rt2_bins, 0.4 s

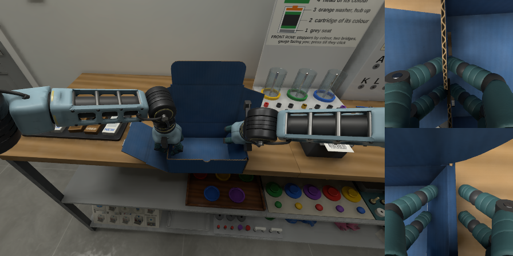R 570 -122 894, 60 3 -80, 4 -100 0, 22, tips 18 -19 131, 19 19 131, -19 20 131, -19 -30 131. L 524 106 872, 21 0 -98, -1 -100 0, 0, tips 19 3 130, 19 -9 130, -19 -5 128, -19 7 130. Base. Camera 135 6 1350, 71 5 -70, 7 -100 0

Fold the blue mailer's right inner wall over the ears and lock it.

0 130 128 125 128 128 130 225 128 125 128 128 123 128 128 123 128 128 128 128 128 128 128 128 128 128 255 129 128 128 127 129 127 127 128 128 127 128 128 128 128 128
